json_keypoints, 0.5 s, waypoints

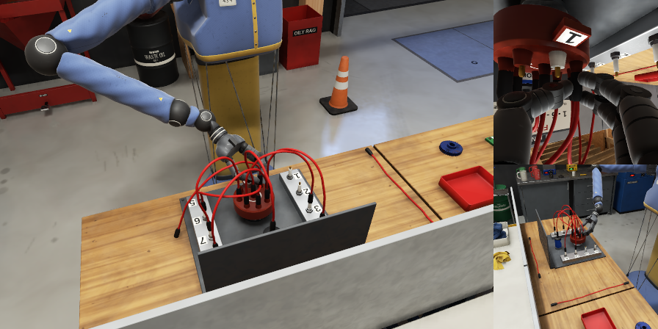R 744 -140 142, 72 47 -51, -51 85 7, 5, tips 0 -14 175, 15 12 176, -15 15 177. Base. Camera 1593 -407 1003, -72 20 -67, 30 95 -4
{"arm": {"points": [658.0, -196.9, 203.7, 750.3, -150.9, 141.1, 737.4, -129.5, 142.8], "thumb": [0.0, -14.3, 175.0], "index": [15.2, 11.9, 176.4], "middle": [-15.2, 14.5, 177.2]}, "base": [0.0, 0.0, 0.000]}

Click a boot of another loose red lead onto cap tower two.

{"arm": {"points": [659.3, -196.6, 207.4, 749.7, -148.8, 143.9, 739.4, -131.7, 145.3], "thumb": [0.0, 18.3, 156.2], "index": [15.2, -12.6, 164.5], "middle": [-15.2, -13.2, 164.0]}}
